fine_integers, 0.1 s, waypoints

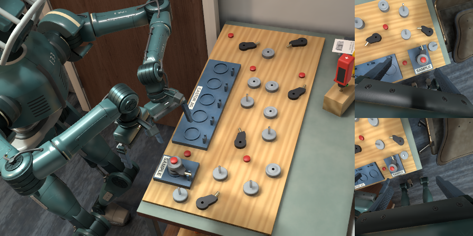R 472 -67 298, 0 0 -100, 0 -100 0, 110. L 485 106 189, 34 -15 -93, -42 -91 0, 110. Base. Camera 1066 -715 1390, -37 54 -75, 89 44 -12
47183,-6727,29765,31406,0,20,11000,48498,10590,18910,29394,-6529,5649,11000,0,0,0

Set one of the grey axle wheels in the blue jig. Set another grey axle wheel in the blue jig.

47188,-6734,29764,31407,-1,19,11000,48431,10685,18891,29392,-6522,5646,11000,131,88,41
